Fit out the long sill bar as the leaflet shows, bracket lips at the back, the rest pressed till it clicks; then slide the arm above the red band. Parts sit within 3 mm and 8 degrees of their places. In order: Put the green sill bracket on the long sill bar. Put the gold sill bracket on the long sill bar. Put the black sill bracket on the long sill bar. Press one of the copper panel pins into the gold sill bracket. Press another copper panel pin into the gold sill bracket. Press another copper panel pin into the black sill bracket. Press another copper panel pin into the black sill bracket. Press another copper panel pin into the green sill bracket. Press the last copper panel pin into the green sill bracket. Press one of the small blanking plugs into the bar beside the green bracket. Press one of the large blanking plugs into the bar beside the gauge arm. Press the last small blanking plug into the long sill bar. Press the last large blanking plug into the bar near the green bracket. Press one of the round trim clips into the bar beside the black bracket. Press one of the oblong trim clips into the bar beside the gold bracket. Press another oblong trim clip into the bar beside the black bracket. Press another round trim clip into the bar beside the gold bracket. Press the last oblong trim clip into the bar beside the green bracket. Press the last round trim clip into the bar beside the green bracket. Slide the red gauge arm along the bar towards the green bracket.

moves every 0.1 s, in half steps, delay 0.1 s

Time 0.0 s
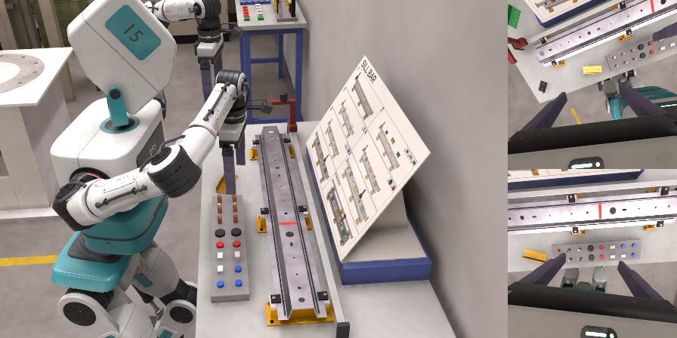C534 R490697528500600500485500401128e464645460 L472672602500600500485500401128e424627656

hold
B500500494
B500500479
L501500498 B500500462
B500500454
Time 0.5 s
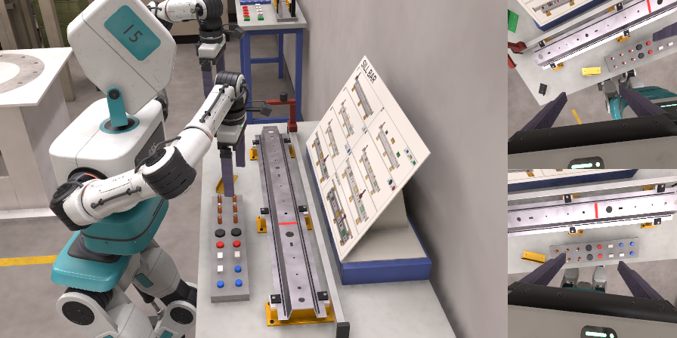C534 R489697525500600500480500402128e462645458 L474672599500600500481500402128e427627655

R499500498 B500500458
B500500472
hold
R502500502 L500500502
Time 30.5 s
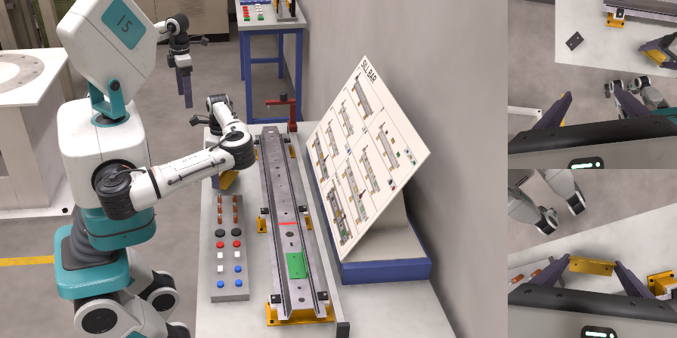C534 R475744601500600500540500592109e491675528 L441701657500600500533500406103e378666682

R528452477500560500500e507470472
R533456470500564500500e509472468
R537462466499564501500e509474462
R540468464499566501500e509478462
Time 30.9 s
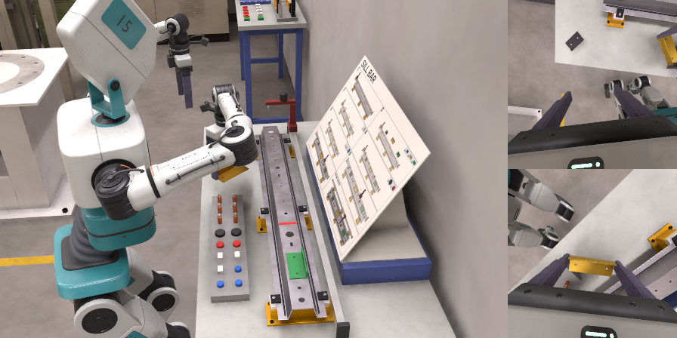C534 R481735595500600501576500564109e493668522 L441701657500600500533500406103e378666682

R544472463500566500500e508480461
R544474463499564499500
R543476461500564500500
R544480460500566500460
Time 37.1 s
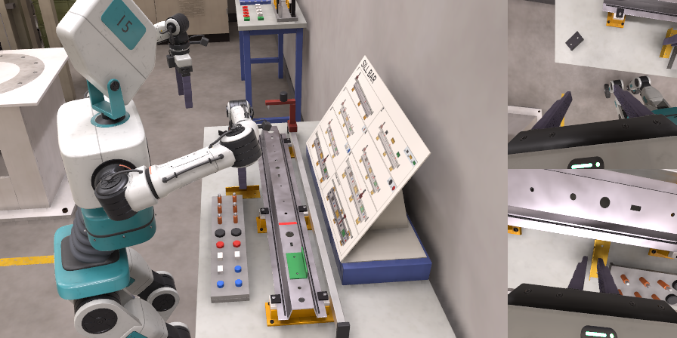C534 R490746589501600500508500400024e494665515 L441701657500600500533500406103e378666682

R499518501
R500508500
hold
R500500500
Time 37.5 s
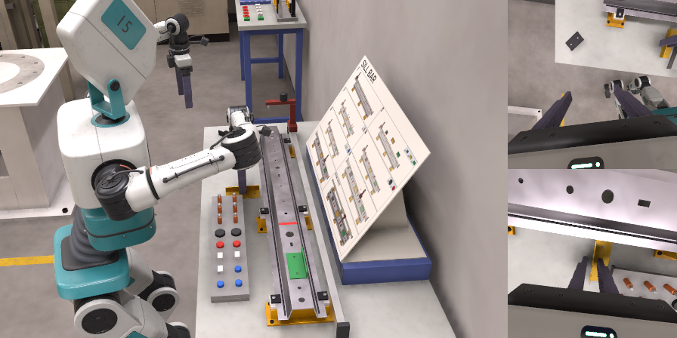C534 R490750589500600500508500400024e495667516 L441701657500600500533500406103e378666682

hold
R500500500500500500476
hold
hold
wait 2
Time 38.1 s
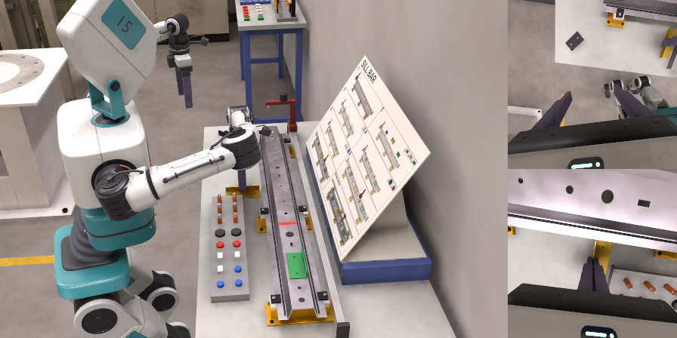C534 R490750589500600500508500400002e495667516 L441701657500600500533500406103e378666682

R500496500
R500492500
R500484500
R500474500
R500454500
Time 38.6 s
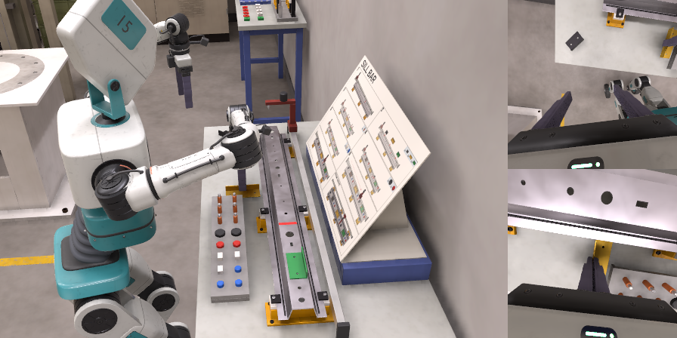C534 R490748589500600500508500400002e495666516 L441701657500600500533500406103e378666682

R500436500
R503430497499508501500
R509436492499518501500e490464492
R524450481500534500500
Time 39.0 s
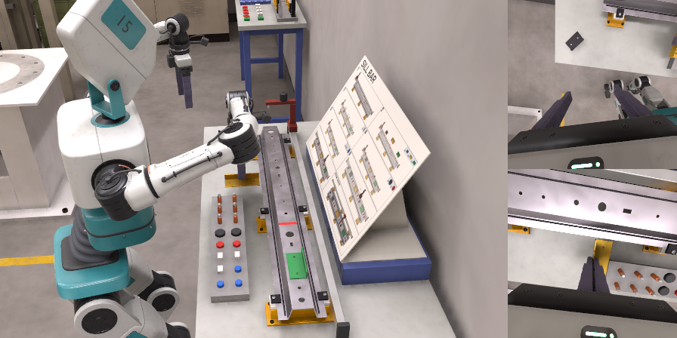C534 R490736589500600500505500400002e494661514 L441701657500600500533500406103e378666682

R536464468500548500500
R544472460500556500500
R549474456500562500500
R552476453499564499500e499482460
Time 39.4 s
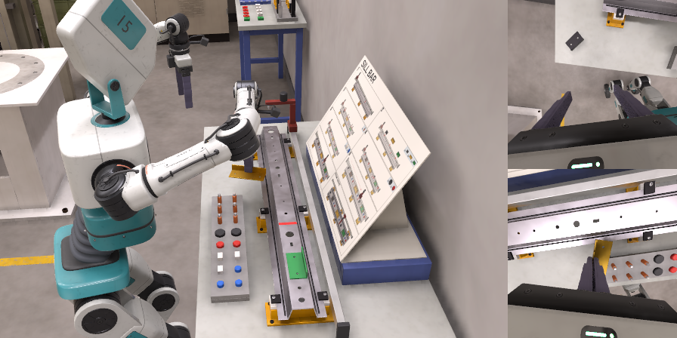C534 R498727583500600500472500404002e493656508 L441701657500600500533500406103e378666682

R553478452499564499500e496480463
R552480453500562500500e497486464
R552482453500562500500e499490466
R552484450499564499500e499492469
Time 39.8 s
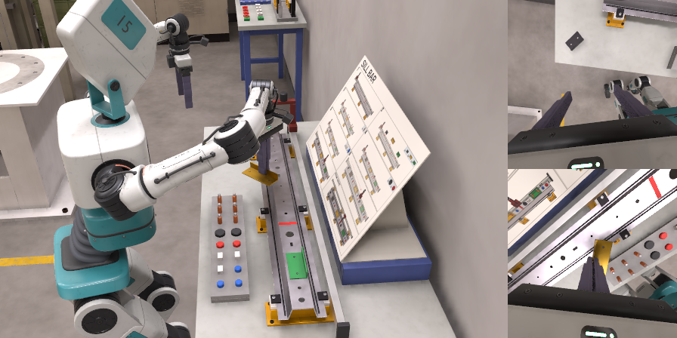C534 R509722572500600500429500429002e493652499 L441701657500600500533500406103e378667682

R553486452499562499500e496492471
R549490456500558500500e497494476
R543492461500552500500e498498480
R534500469499540499500e501502486
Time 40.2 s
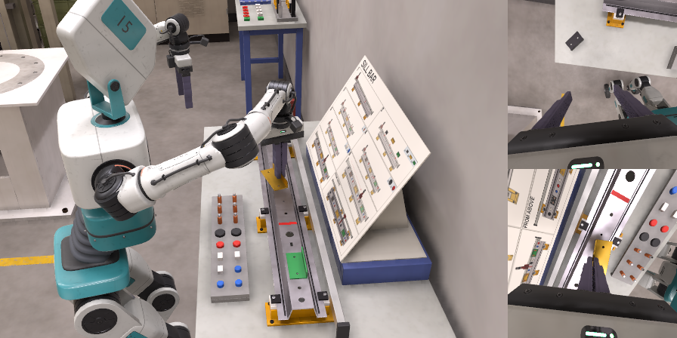C534 R521719562500600500405500470002e493651492 L441701657500600500533500406103e378667682

R525508477499528499500e502504490
R513510488500516500500e500502494
R503508497500506500500
R500504500500502500500
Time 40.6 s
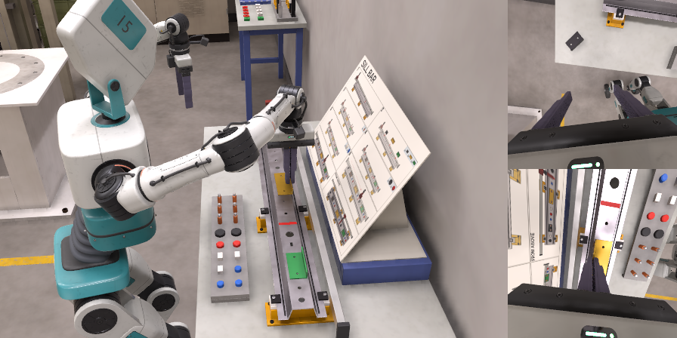C534 R527720557500600500400500493002e493651490 L441701657500600500533500406103e378667682

hold
hold
hold
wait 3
R497510500
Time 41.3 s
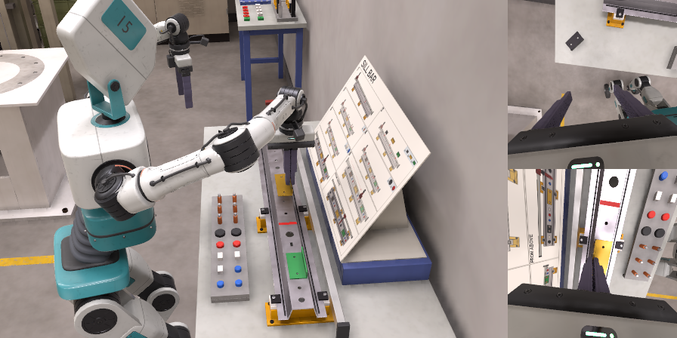C534 R527721557500600500400500494002e493652490 L441701657500600500533500406103e378667682

R496522498
R499528499
R499526499
R500518500
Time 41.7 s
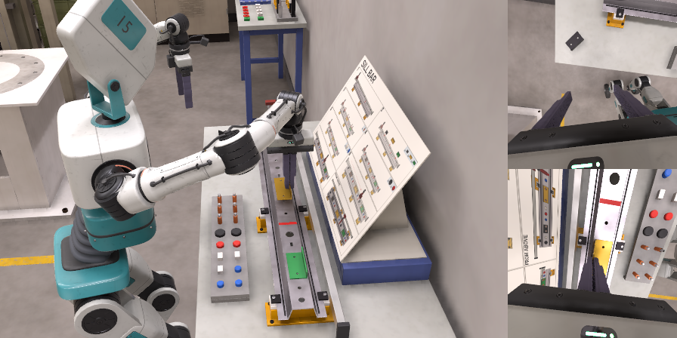C534 R526725557500600500400500494002e494653489 L441701657500600500533500406103e378667682

R500512500
R500508500
R500504500
hold
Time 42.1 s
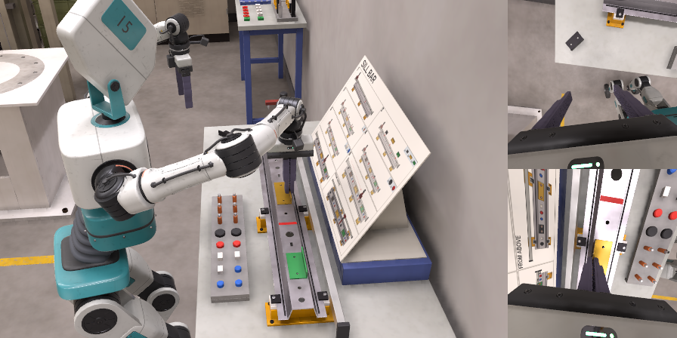C534 R526729557500600500400500494002e494655489 L441701657500600500533500406103e378667682

hold
R500502500500500500514 L500500500500500500486
hold
hold
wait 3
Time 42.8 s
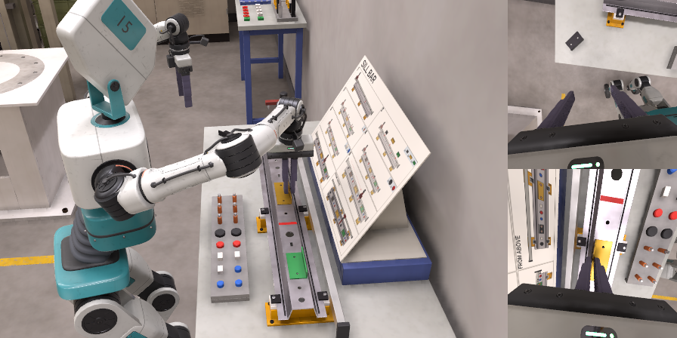C534 R526729557500600500400500494016e494655489 L441701657500600500533500406089e378667682

R500494500 L503504503500498500500
R500482500 L511512509500496500500
R497468497500494500500 L522522515500492500500
R495460488500484500500 L531532523500486500500
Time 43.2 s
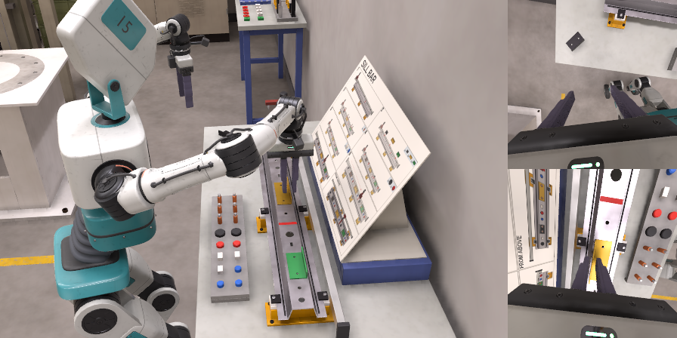C534 R526727557500600500400500494016e494654489 L442702658500600500535500406089e378667682

R490458474500474500500e489480473 L542544529500480500500
R481464458500462500500e487482455 L552554537500476500500
R477468445500454500500e486490443 L558560540501472499500
R475470439499450501500e485496438 L560564543501470499500
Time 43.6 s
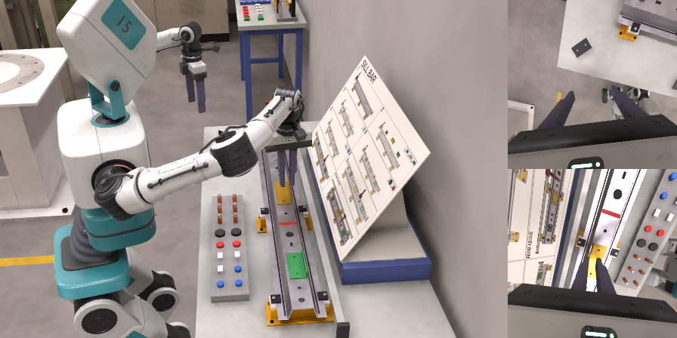C534 R524719551501600500403501474016e492651483 L451712665500600499548500412089e382668683

R473472438499448501500e485500438 L560566543501472499500
R473474438499448501500e482504438 L560568543501472499500
R473476435499448501500e479506438 L556564538501472499500
R473476435499448501500e477508439 L547558533501476499500
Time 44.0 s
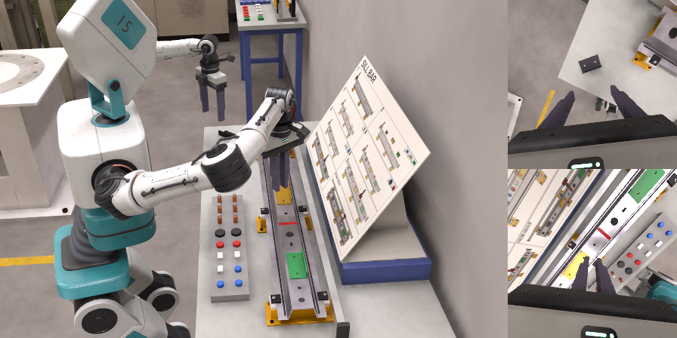C534 R518712537501600500421501439016e488651468 L464726674499600500566500425089e391669682

R473476435499448501500e475510442 L534550523500482497500
R472478434499448501500 L521540514500488497500
R471476435499448501500 L510528508501492499500
R471478435499448501500 L504516502
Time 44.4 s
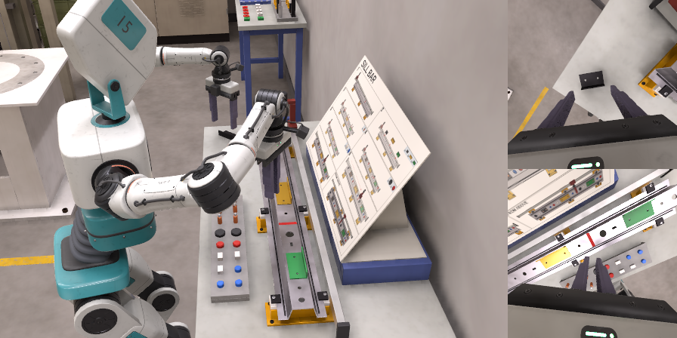C534 R512707523501600500452501412016e482653454 L472738679499600499576500435089e397672682

R472480434499448501500 L503508500
R472480434497448503500 L500502500
R473482435497450503500
R472484436499450501500
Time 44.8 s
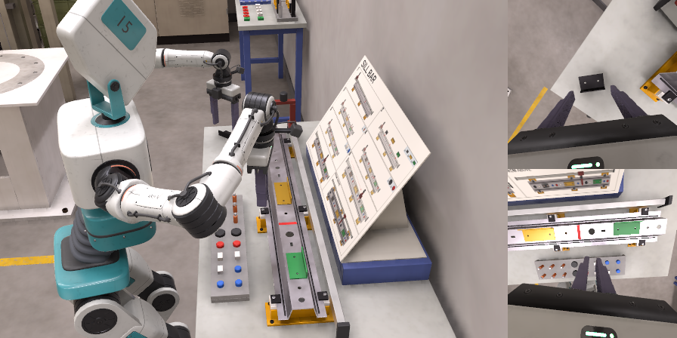C534 R506702508501600500490500400016e476658443 L472740680500600500577500436089e397672682

R473488441499454501500 L500500500
R478492449499460501500e472518469
R486500464499472501500e477512478
R490510477499482501500
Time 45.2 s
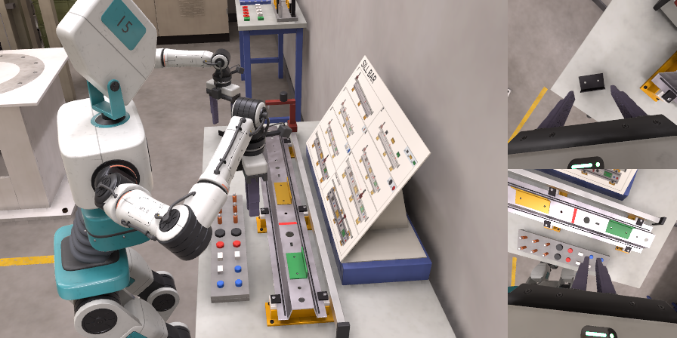C534 R500699495500600500525500403016e469664434 L472740680500600500577500436089e397672682

R495512488499490501500
hold
hold
hold
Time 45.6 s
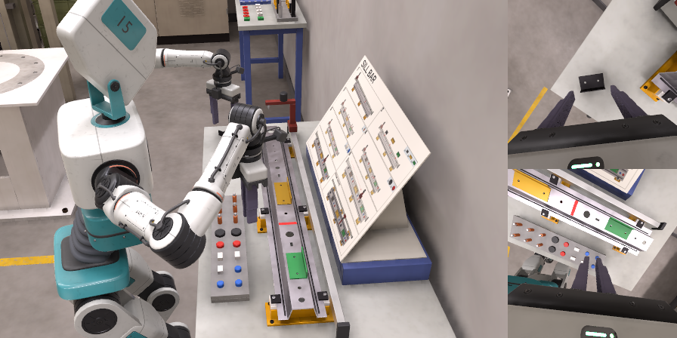C534 R499701491500600500534500406016e467666432 L472740680500600500577500436089e397672682

L500508500
L501518499
L501532499
L500538500
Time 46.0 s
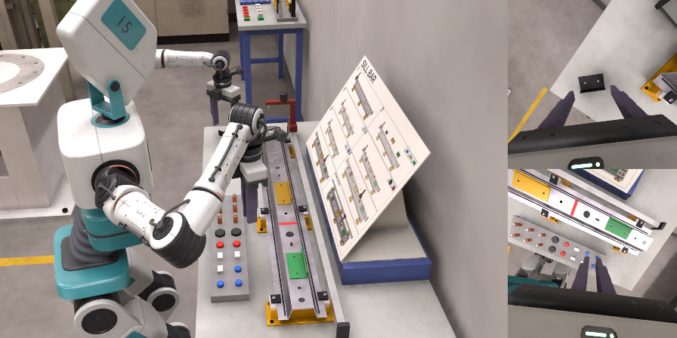C534 R499701491500600500534500406016e467666432 L472742680500600500577500436089e397673682

L501534501
L500526500
L500516500
L500510500
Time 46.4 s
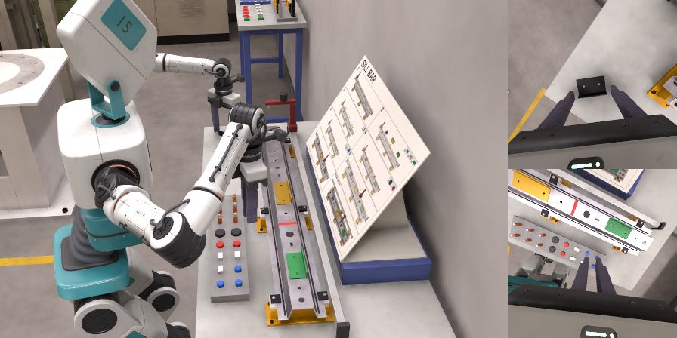C534 R499701492500600500534500406016e467666432 L473749680500600500577500436089e398675682

hold
hold
hold
L500500500501500499460
L500500500501500499460
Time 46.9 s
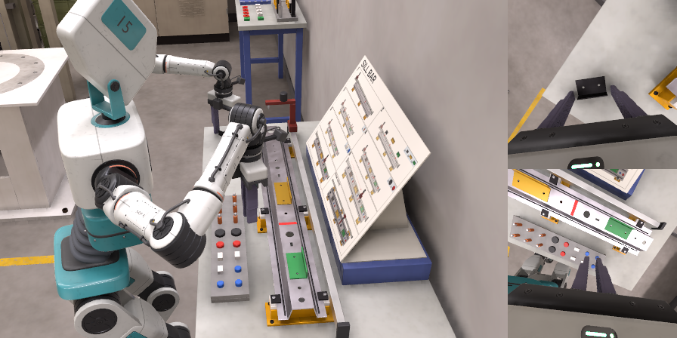C534 R499701492500600500534500406016e467666432 L473751680500600500577500436089e398676682

L500500500500500500460
hold
L500500500
L500500500500500500460
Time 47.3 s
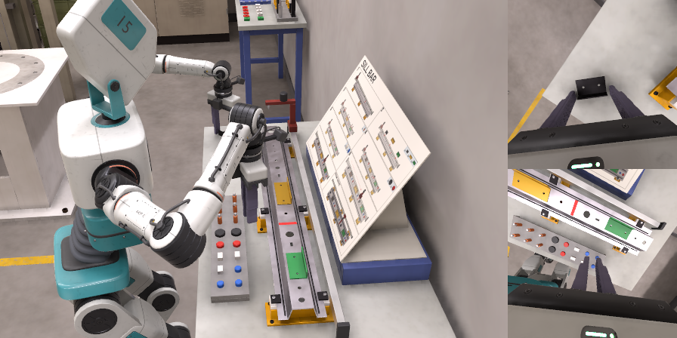C534 R499701492500600500534500406016e467666432 L473751680500600500577500436072e398676682

L500500500500500500490
L500500500500500500490
L500498500500500500490
L500496500
L500490500500498500500
L500482500500494500500
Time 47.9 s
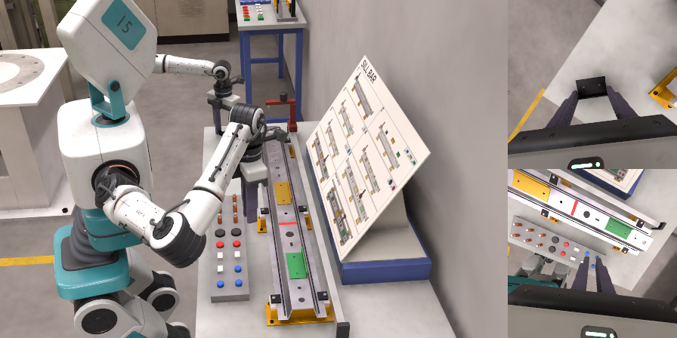C534 R499701492500600500534500406016e467666432 L473750680500600500577500437070e398676682

L503472494500486500500e503482497
L512462486500472500500
L522456474500458500500
L530458462500448500500
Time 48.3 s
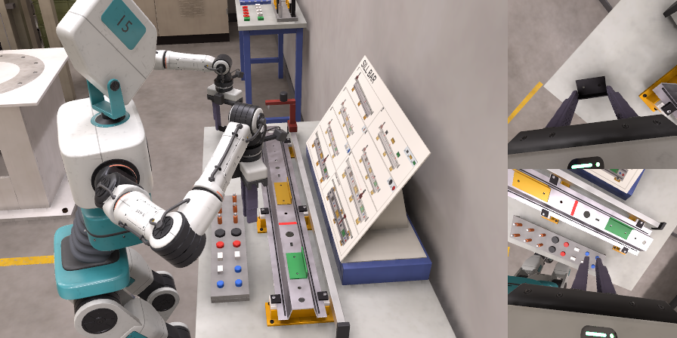C534 R499701492500600500534500406016e467665432 L474743678500600500587500450070e399673682

L538462452500444500500
L541464450500442500500
L544468447499440499500
L545472446499440499500
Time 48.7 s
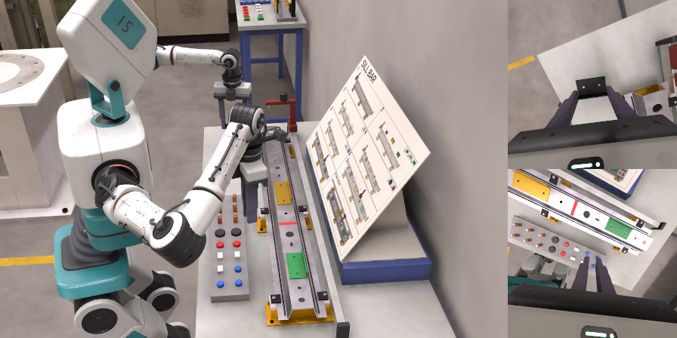C534 R499701492500600500534500406016e467665432 L483735667500600500600500492070e407668678

L544474447500440500500e550476471
L545474446500440500500e548474467
L545476446500440497500e548478467
L545478446500440497500e547482465
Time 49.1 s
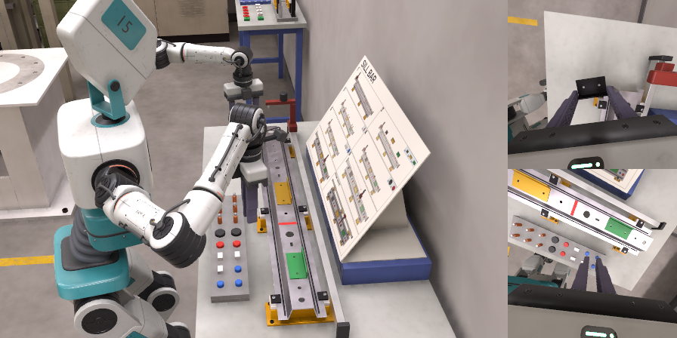C534 R499701492500600500534500406016e467666432 L493729655500600500593500537070e418663672

L545478446499440499500e550482460
L545480446500440500500
L545480443500442500500
L545482443499442499500
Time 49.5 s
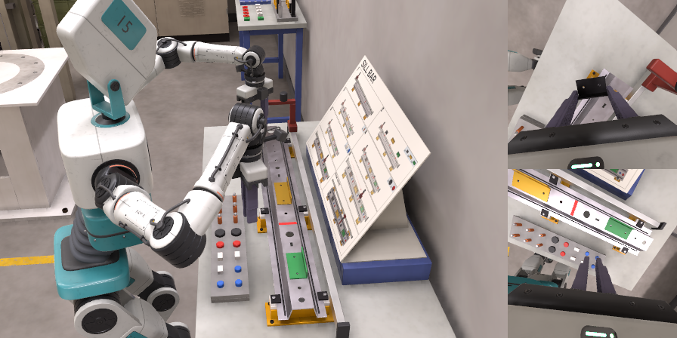C534 R499701492500600500534500406016e467666432 L503725643500600500566500575070e429660663

L547484444500440497500
L547484444501440499500
L545486446500444500500
L541492452500448500500
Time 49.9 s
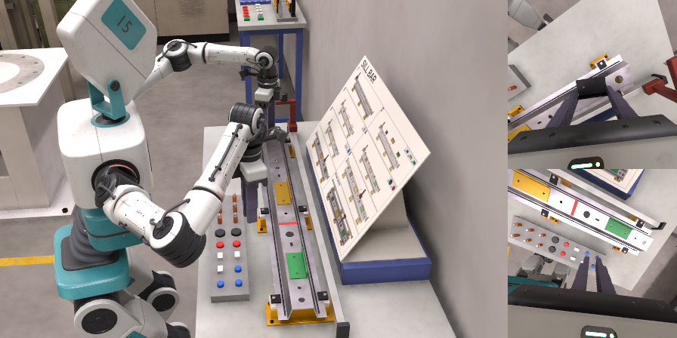C534 R499701492500600499534500406016e467666432 L514721630500600500526500597070e440657651

L532496460500458500500
L526502469500470497500
L517506480500480497500
L509508492500490500500
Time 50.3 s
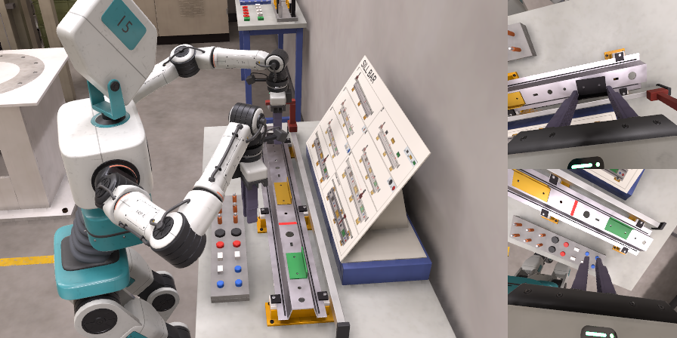C534 R499701492500600500534500406016e467666432 L520721622500600500497500600070e447658641

L501508499500496500500
L500504500
hold
hold
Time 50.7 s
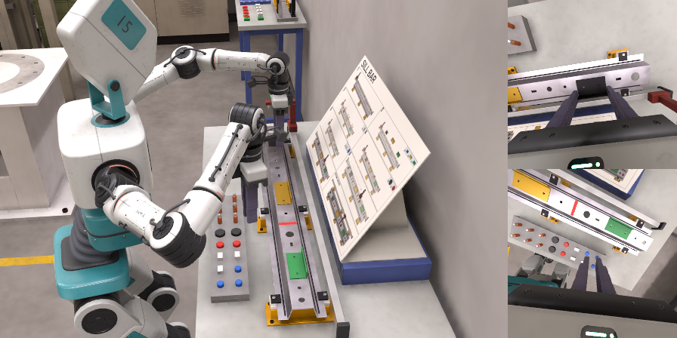C534 R499701492500600500534500406016e467666432 L521722622500600500494500600070e448659640

hold
hold
L500510500
L500522500
L500528500
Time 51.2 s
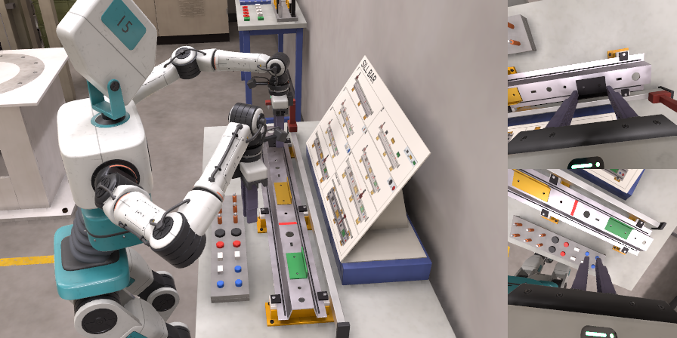C534 R499701492500600500534500406016e467666432 L521724621500600500494500600070e448659640

L500526500
L499520499
L500512500
L500508500
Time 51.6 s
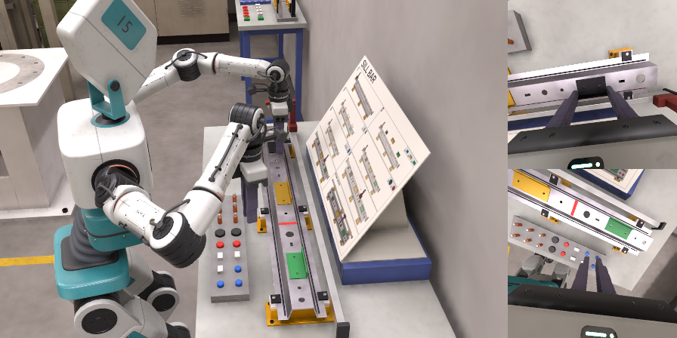C534 R499701492500600500534500406016e467666432 L521729621500600500494500600070e448662641

hold
L500502500
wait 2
L500504500500500500513
hold
